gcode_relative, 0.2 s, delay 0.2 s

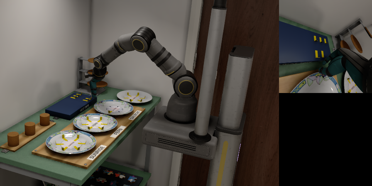R 551 -115 58, -12 10 -99, 68 -72 -16, 5, tips 13 27 105, 13 52 105, 5 37 62. Base. Camera -234 1490 731, 30 -89 -34, -94 -34 8

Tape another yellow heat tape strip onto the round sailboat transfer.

G91 G1 X27.8 Y-16.3 Z-3.8 A0.1 B0.1 C11.3 S5.3
